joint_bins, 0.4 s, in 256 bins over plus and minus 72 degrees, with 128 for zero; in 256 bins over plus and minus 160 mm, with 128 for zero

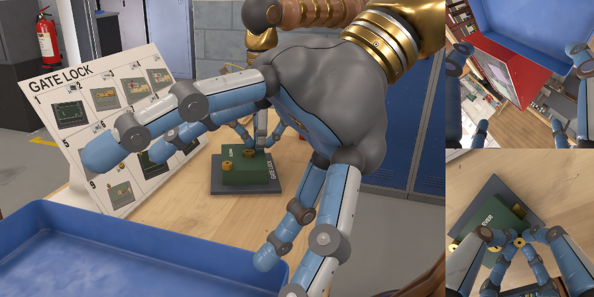R joints 46 20 -84 91 20 -93 -147, 548 -70 917, -1 0 -100, -99 -11 1, 19, tips 0 -19 178, 19 0 178, 0 19 179, -19 0 178. L joints 14 -14 10 121 0 -57 15, 586 482 1090, 69 32 -64, -49 -45 -75, 195, tips 0 110 179, 110 0 179, 0 -110 179, -110 0 179. Torso joints 659. Base. Camera 541 740 1274, 10 -90 -42, -99 -10 -2

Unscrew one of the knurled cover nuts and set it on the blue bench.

125 119 140 130 119 125 164 34 128 124 128 131 128 128 128 132 128 125 128 128 128 128 128 128 128 128 128 255 128 128 128 128 128 128 128 128 128 128 128 128 128 128 128 128
